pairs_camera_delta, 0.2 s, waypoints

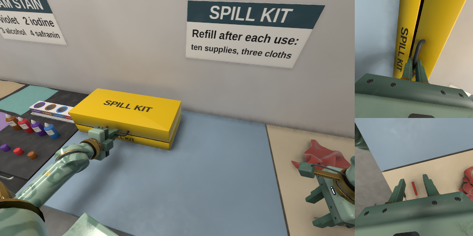R 352 237 398, 0 74 68, 27 -65 71, 46. L -258 64 653, 24 -28 93, 10 -94 -31, 10. Base. Head 26 43. Camera 571, 0 -73 -68

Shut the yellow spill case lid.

R: position x=+1 y=+0 z=+0 | L: position x=+0 y=+6 z=+5 rotation rx=+0.7 ry=-0.1 rz=+0.1 grip=-2 | base forward=+0 left=+0 turn_left=+0.0 | head pan=-0.2 tilt=+0.0
